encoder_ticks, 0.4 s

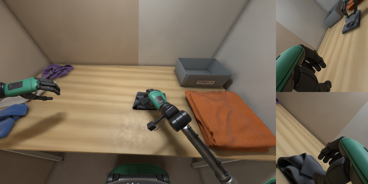R joints -2 26 -25 130 2 -39 17, 463 -55 76, 52 24 -82, 74 36 58, 32, tips 15 23 124, 21 70 125, 4 71 125, -13 71 122, -28 72 109. L joints 61 103 -72 99 164 -52 -105, 432 414 155, 36 -27 -89, -41 81 -42, 31, tips 15 -24 124, 21 -69 125, 4 -69 125, -13 -70 122, -28 -72 109. Torso joints 245. Base. Head 0 40. Camera 138 0 496, 68 0 -73, 0 -100 0
2027,2340,1766,3531,2073,1604,2244,32,15,23,124,21,70,125,4,71,125,-13,71,122,-28,72,109,2737,3215,1227,3174,3919,1457,849,31,15,-24,124,21,-69,125,4,-69,125,-13,-70,122,-28,-72,109,245,0,0,2048,2048,2504

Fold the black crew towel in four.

1968,2182,1725,3507,1816,1589,2312,32,15,24,125,21,70,125,4,70,126,-13,71,122,-28,72,109,2737,3215,1228,3174,3918,1458,850,31,15,-24,124,21,-69,125,4,-69,125,-13,-70,122,-28,-72,109,244,0,0,2048,2048,2503
